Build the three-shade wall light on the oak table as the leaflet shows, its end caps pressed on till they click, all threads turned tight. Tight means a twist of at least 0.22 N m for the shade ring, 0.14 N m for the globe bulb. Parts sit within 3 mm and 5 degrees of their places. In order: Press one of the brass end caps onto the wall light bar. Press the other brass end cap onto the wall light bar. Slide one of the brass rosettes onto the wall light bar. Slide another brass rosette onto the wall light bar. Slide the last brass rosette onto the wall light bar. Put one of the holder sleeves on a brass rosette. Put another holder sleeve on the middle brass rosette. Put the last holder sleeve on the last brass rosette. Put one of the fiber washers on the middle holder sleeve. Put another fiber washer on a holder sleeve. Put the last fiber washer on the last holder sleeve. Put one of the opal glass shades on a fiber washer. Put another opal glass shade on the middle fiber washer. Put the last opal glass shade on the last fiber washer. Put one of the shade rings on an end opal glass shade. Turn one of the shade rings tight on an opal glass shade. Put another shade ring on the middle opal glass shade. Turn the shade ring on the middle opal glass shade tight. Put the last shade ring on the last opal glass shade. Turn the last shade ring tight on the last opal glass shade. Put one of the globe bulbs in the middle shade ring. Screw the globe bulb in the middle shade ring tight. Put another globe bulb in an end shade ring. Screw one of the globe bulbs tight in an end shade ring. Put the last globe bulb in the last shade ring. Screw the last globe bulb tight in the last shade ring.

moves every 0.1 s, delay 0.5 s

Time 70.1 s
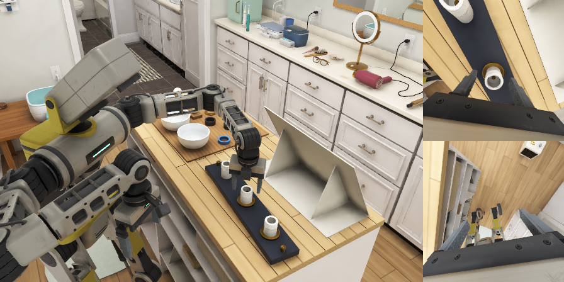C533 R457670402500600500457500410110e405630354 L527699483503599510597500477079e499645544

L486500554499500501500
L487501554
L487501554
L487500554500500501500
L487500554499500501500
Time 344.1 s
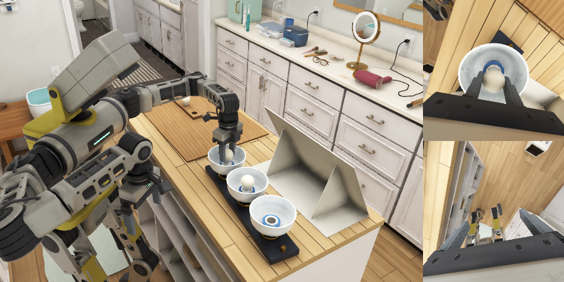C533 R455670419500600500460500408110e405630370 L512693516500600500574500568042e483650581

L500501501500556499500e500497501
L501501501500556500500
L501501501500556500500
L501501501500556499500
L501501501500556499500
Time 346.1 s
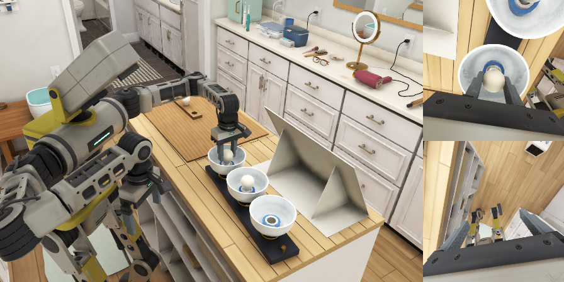C533 R455670419500600500460500408110e405630370 L512693516500600500415500447042e483650581

L500500499500445500500e500496501
L500500499500445500500
L500499500500445500500
L500500500500445500500
L500500500500445500500
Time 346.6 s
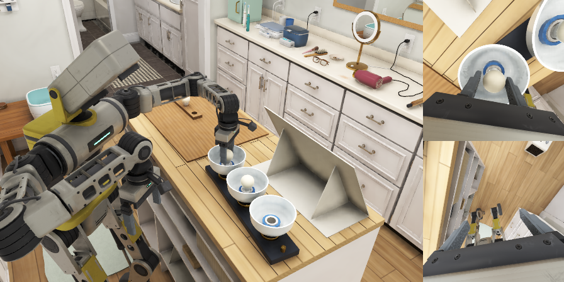C533 R455670419500600500460500408110e405630370 L512693517500600500467500405053e483651582

L500500500500445500500
L500500500500445500500
L500500500500445500500
L500500500500445500500e500496502
L500500500500445500500
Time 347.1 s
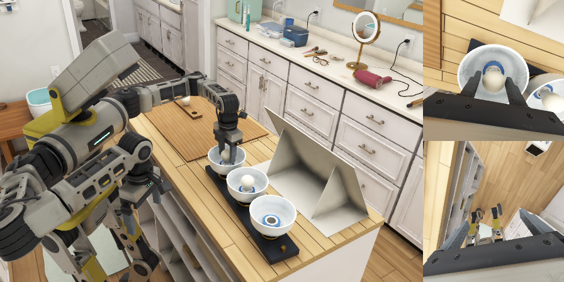C533 R455670419500600500460500408110e405630370 L512693516500600500565500424053e483650582

L500500500500445500500
L500500500500445500500
L500500501500445500500
L500500500500445500500
L500500500500445500500
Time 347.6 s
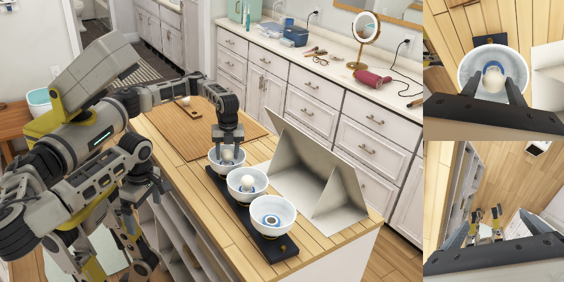C533 R455670419500600500460500408110e405630370 L512693516500600500599500517053e483650582

L500500500500445500500
L500500500500445500500e500497501
L500500500500445500500
L500500500500445500500
L500500500500445500500
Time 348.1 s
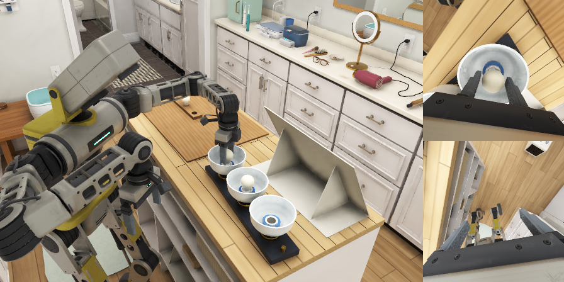C533 R455670419500600500460500408110e405630370 L512693516500600500536500593053e483650582

L500500500500445500500
L500500500500445500500
L500500500500445500500e501497500
L500500500500448500479
L500499500500466500500
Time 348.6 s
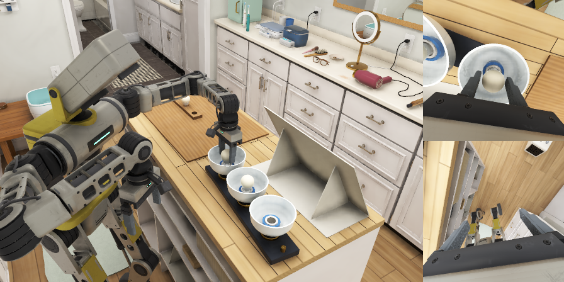C533 R455670419500600500460500408110e405630370 L512693516500600500438500579053e483649582

L500500500500489501500
L500500500500519501500
L500500500500543500500
L500500500500554500500
L500500500500556501500
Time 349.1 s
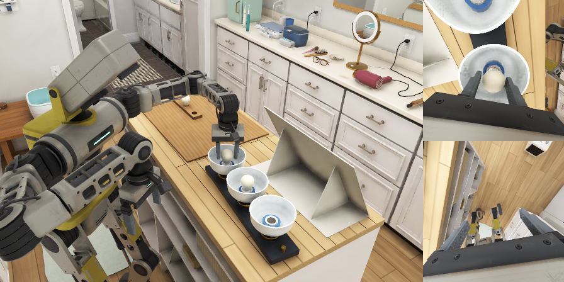C533 R455670419500600500460500408110e405630370 L512693516500600500400500493044e483649582

L500500500501556500500e501499500
L500500500501556500500
L500500500500556500500
L500501500500556500500
L500501500501555500500
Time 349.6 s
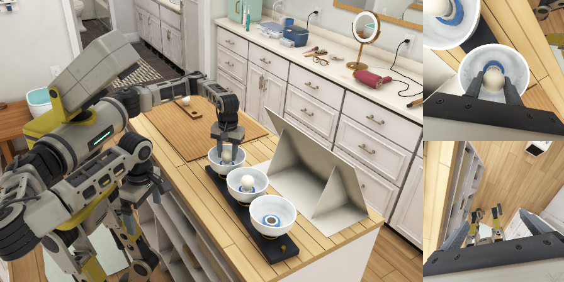C533 R455670419500600500460500408110e405630370 L512693516500600500413500549043e483650582

L500501501501555500500e501497500
L500501501500556500500
L500501501500556500500
L500501501501556500500
L500501501500556499500
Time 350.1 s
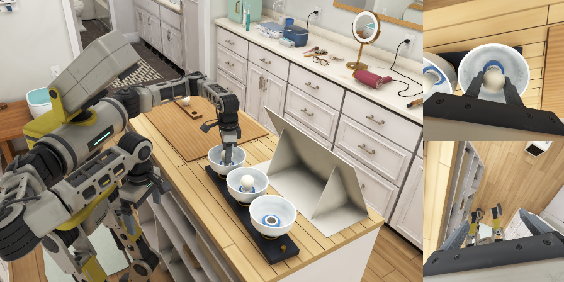C533 R455670419500600500460500408110e405630370 L512693516500600500499500600043e483650582

L500501501500556500500
L500501501501556500500
L500501501500555499500e500498500
L500501501500555499500
L500501501500556499500
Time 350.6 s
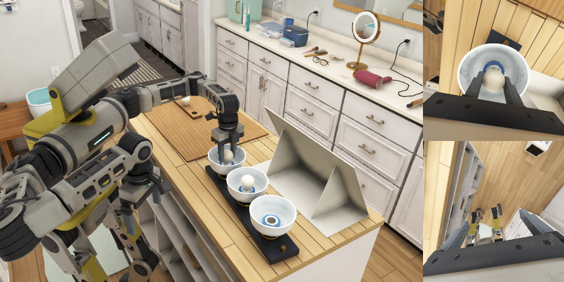C533 R455670419500600500460500408110e405630370 L512693516500600500586500551043e483650582

L501501501500556499500
L501501501500556499500
L501501501500556499500
L501501501500556499500
L501501501499555500500e499498502
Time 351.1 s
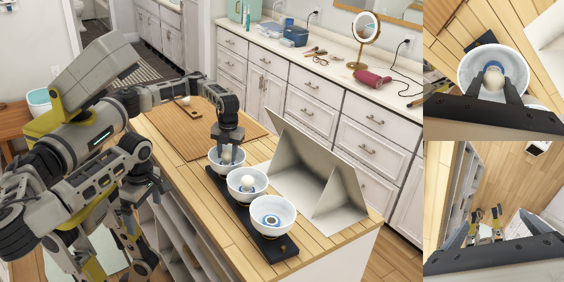C533 R455670419500600500460500408110e405630370 L512694516500600499587500451043e483650582

L501501501499555500500
L501501500499556500500
L501501500499556500500
L501501500499552500500
L501501500499533500500
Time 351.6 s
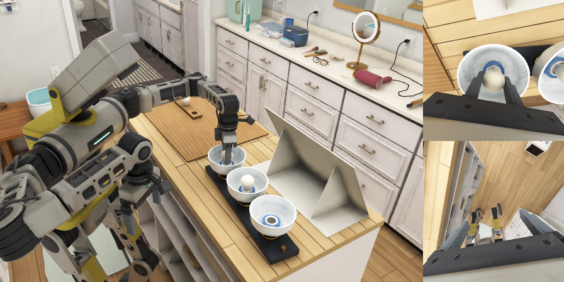C533 R455670419500600500460500408110e405630370 L512694516499600500501500400043e483651581

hold
hold
hold
L500501500500498500510
L500501500500492500500
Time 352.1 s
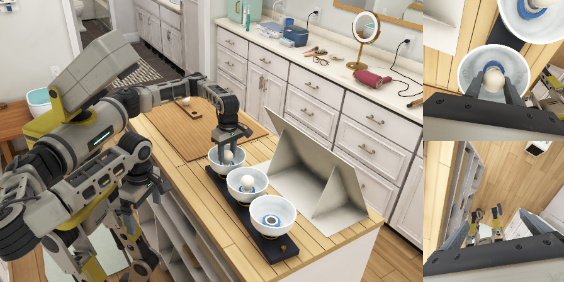C533 R455670419500600500460500408110e405630370 L512694516500600500418500443043e483651581

L500500500499474500500
L500499500499456500500e500497500
L500500500500448501500
L500500500500446500500
L500500499500446500500
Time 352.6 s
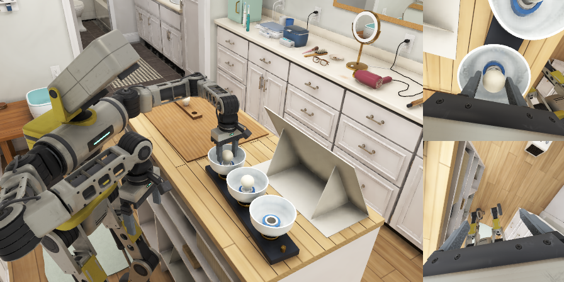C533 R455670419500600500460500408110e405630370 L512694517500600501417500445053e483651581

L500500500500446500500
L500500500500445500500e500497501
L500500500500445500500
L500499500500446500500
L500500500500446500500
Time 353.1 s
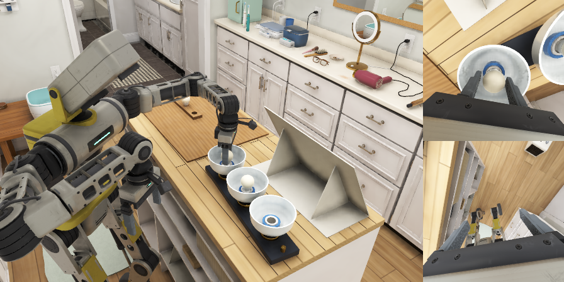C533 R455670419500600500460500408110e405630370 L512694517500600500487500401053e483651582

L500500500500446500500
L500500500500446500500
L500500500500446500500
L500500500500445500500e500496501
L500500500500445500500
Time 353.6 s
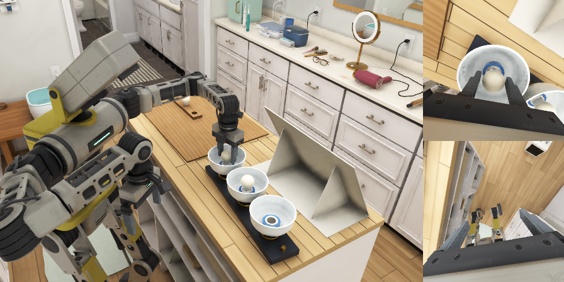C533 R455670419500600500460500408110e405630370 L512694516500600500578500437053e483650582

L500500500500446499500
L500500500500446500500
L500500500500446500500
L500500500500446500500
L500500500500446500500
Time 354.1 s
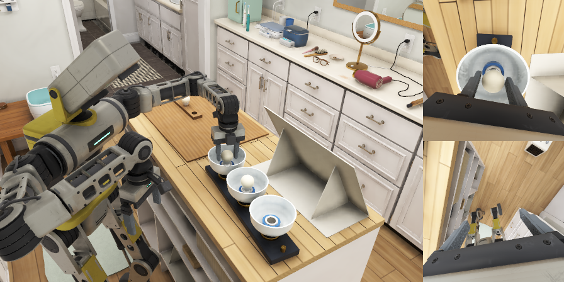C533 R455670419500600500460500408110e405630370 L512694517500600500594500533053e483650582

L500500500500445500500
L500500500500449500479e501496500
L500500500500467500500
L500500500500489500500
L500500500500516500500
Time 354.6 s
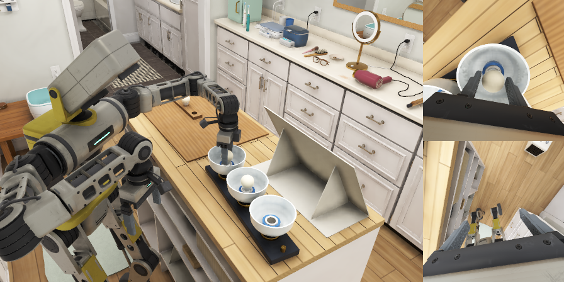C533 R455670419500600500460500408110e405630370 L512694516500600500521500598053e483650582

L500500500500539500500
L500500500500549500500
L500500501500551500500
L500500501500551500500
L500500501500550500500
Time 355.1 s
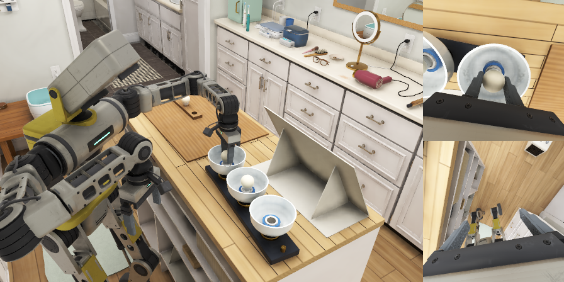C533 R455670419500600500460500408110e405630370 L512694516500600500466500594043e483649582

L500500501500550500500
L500500501500551500500e500497501
L500500501500551500500
L500500501500550500500
L500500501500550500500
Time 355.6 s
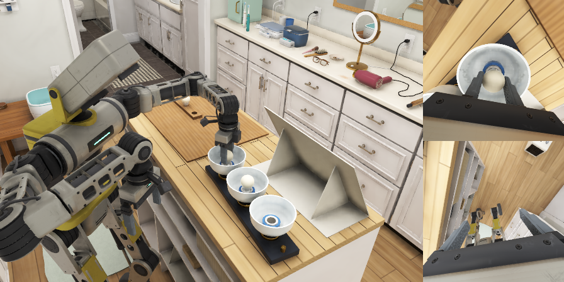C533 R455670419500600500460500408110e405630370 L512694516500600500553500585043e483650582

L500500501500551500500
L500500501500551500500
L500500501500550500500
L500500501500550500500
L501500501500551500500e500496501
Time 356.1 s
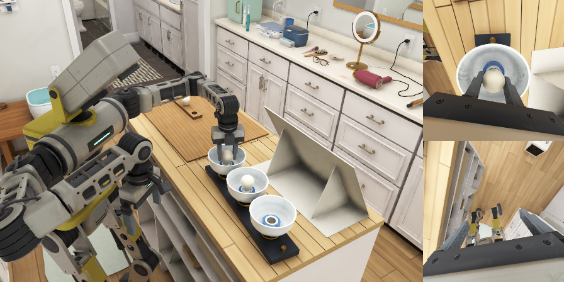C533 R455670419500600500460500408110e405630370 L512694516500600500600500506043e483650582

L501500501500551500500
L501500501500550500500
L501500501500551500500
L500500500500549500500
L498500500501533500500
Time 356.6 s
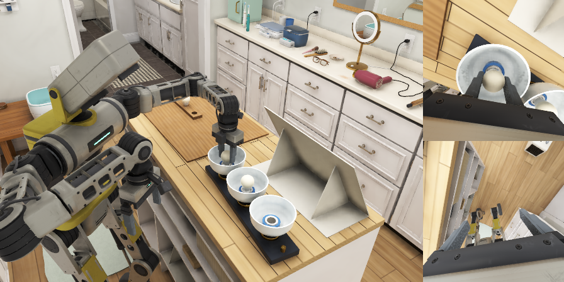C533 R455670419500600500460500408110e405630370 L512694516500600500563500422043e483651582

hold
L499500501
hold
L499500501500503500511
hold
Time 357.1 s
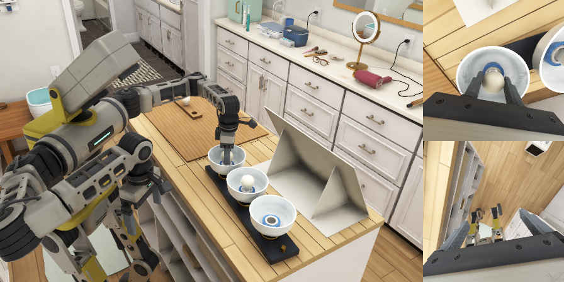C533 R455670419500600500460500408110e405630370 L513694516500600499483499402044e483650582

hold
hold
hold
hold
L500489500
L500477501
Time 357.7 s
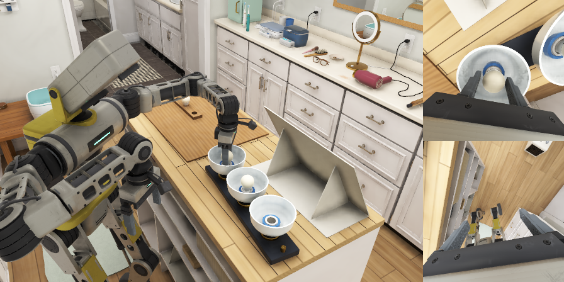C533 R455670419500600500460500408110e405630370 L512694517500600500477500403054e483651582

L498470506500497500500
L495471515500494500511
L489481531500490501500
L485493544500485501500
L483500550500482500500
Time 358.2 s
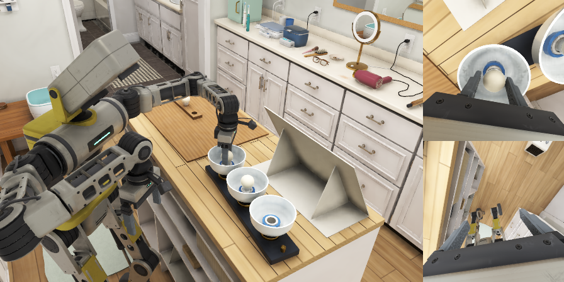C533 R455670419500600500460500408110e405630370 L512693517500600500476500403054e483650582

L483502551500482500500
L483504552501482500500
L483505552501482501500
L483505551500482501500
L482505551500482500500
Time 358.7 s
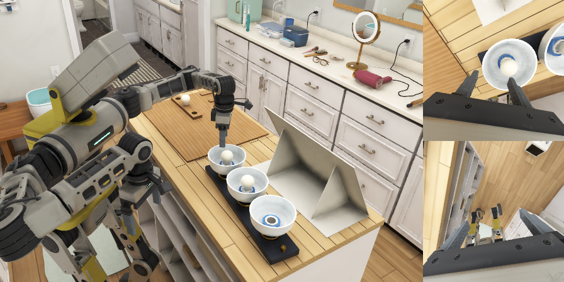C533 R455670419500600500460500408110e405630370 L508681529500600499491499400065e476647591

L482506551500482500500e451503515
L483506551500482500500e455504510
L483506551500482500500e454499506
L483505552501482500500e456492503
L483505552501482501500
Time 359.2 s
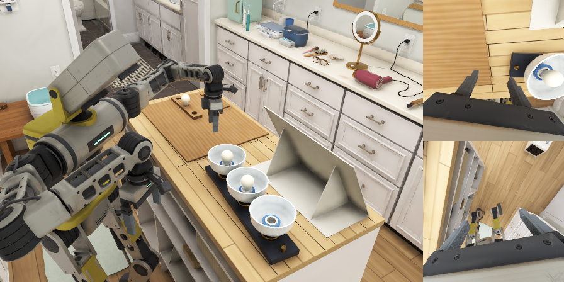C533 R455670419500600500460500408110e405630370 L499683557500600499525499403065e450647608

L483505551500482500500
L483505551500482500500e469489496
Re499499500 L482505552501482500500
L483504551501482500500
L483505551500482500500e484499497
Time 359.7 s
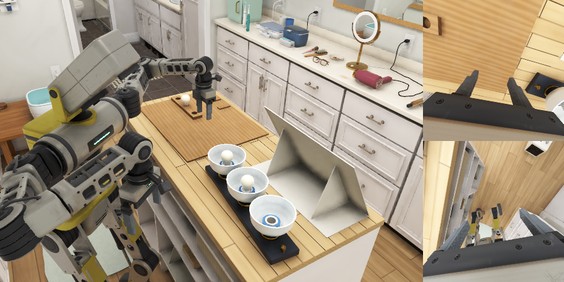C533 R455670420500600500460500408110e405630370 L489686585500600499556499417065e424647613

L483506552500482500500e490503498
L483506552501482500500e495501499
L483505551501482500500e499500500
L483505550501482500500e503500501
L484505548501483500500e507500502
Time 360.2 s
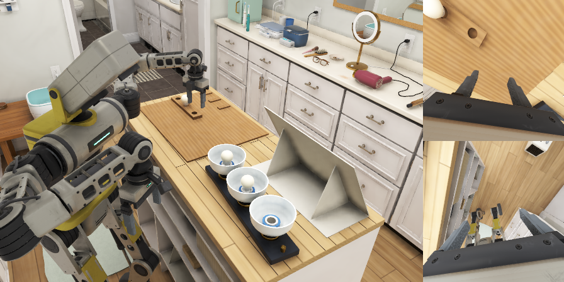C533 R455670419500600500460500408110e405629370 L480689613500600499581499441065e408642611

L486505544501485500500e509500502
L489504534500489500500e510500502
L493502522500492501500e508502501
L498501510
L500500503501499500500
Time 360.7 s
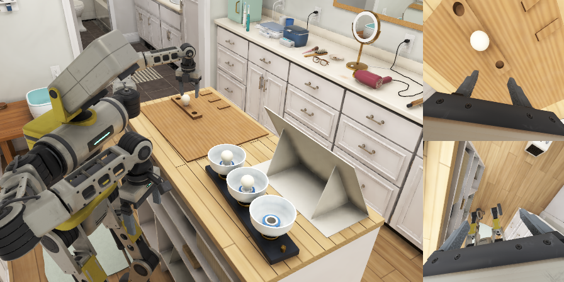C533 R455670419500600500460500408110e405630370 L470692642501600499596499472065e405643611

hold
hold
hold
L501509500
L500518500
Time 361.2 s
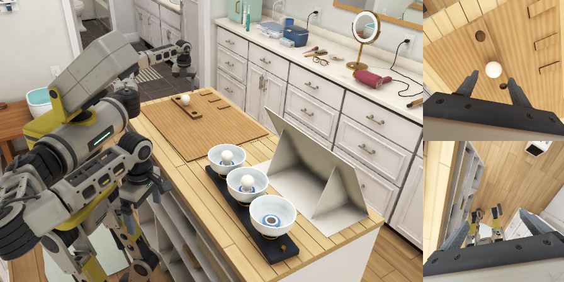C533 R455670420500600500460500408110e405629370 L465694657500600499600500490065e410644612

L500522500
L500522500
L500521500
L500518500
L500511500
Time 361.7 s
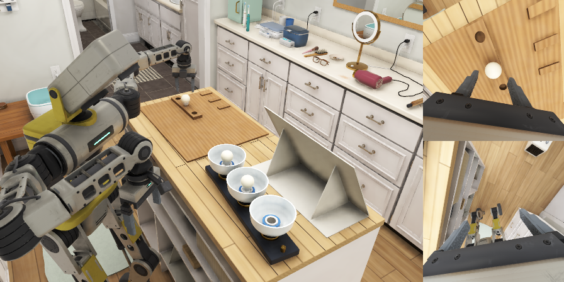C533 R455670419500600500460500408110e405629370 L465695658500600500600500490065e410644612

hold
hold
L500499500500500500468
hold
L500500500
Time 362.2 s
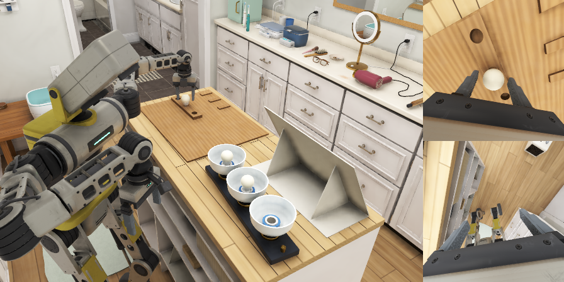C533 R455670419500600500460500408110e405629370 L465707658500600500600500490065e409647612

hold
hold
hold
L500487500
L500473500
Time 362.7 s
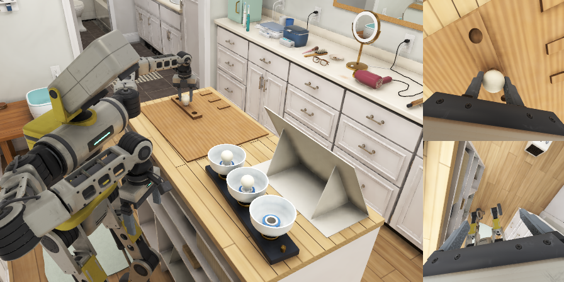C533 R455670419500600500460500408110e405629370 L465707658500600500600500490043e409647612

L499469499e500492500
L500473499e501495500
L500485500
hold
L500500500
hold
B500500499
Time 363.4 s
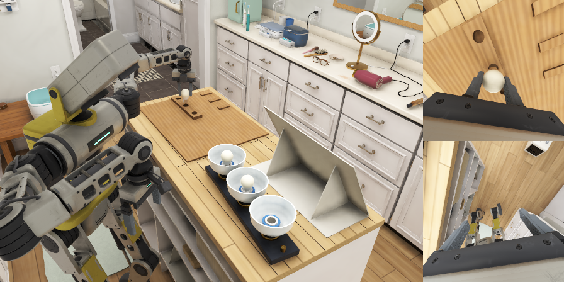C533 R455670419500600500460500408110e405629370 L465698657500600500600500490043e409645612

B500500489
B500500472
L501499499 B500500455
R499500499 L502499499 B500500445
R499500499 B500500443
B500500451
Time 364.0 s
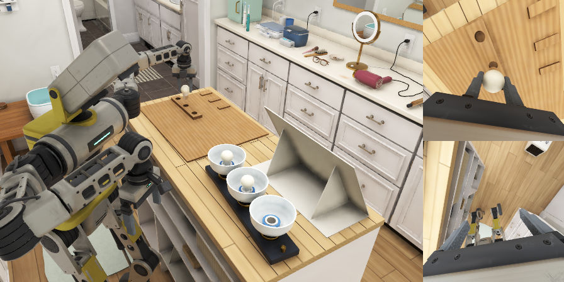C533 R455670419500600500459500409110e405630370 L466694657500600500600500490043e410644612

B500500465
B500500484
R501500501 L498500501
hold
hold
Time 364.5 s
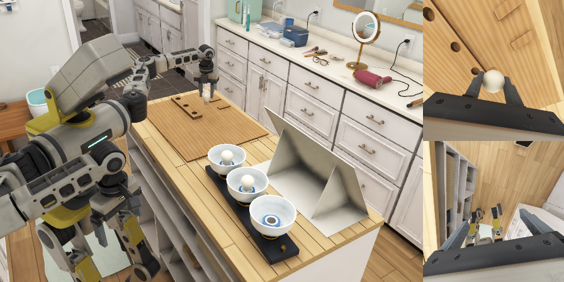C533 R441670408500600500444500417110e385630369 L495694640500600500596500472043e429644607

L501500500
hold
hold
hold
L502497487500496500500
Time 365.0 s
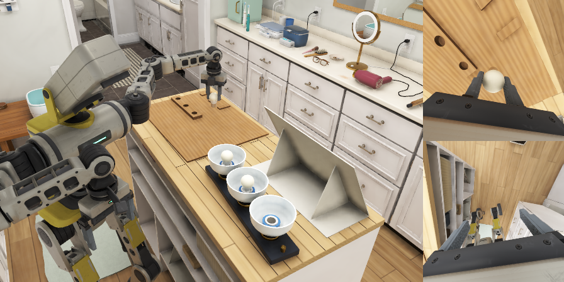C533 R437670406500600500440500420110e377630369 L500694636500600500595500468043e436644604

L504494472500491500500
L505491460500486500500
L506489453499483500500
L507488449499483500500e498498500
L508488448500483500500e502499500
L509489448500482500500
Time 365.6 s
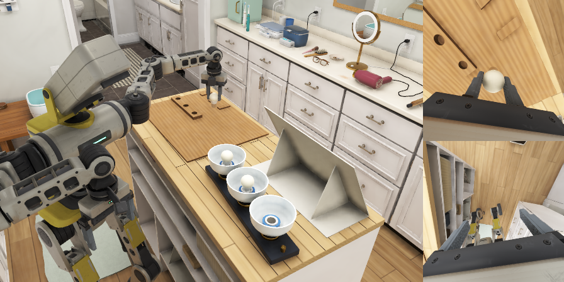C533 R437670406500600500440500420110e377630369 L501694634500600500596500470043e435643604

L509489448499482500500
L509488448499482500500
L509488449499482500500
L509489449499482500500e522500498
L509489449499482500500e528501496
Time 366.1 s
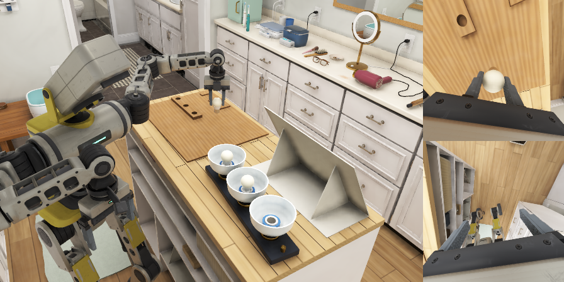C533 R437670406500600500440500420110e377629369 L504688609500600500600500499043e432641604

L510489449500482500500e530495494
L510489449500482500500e534493491
L510489449500482500500
L511489449499482500500
L511489449499482500500
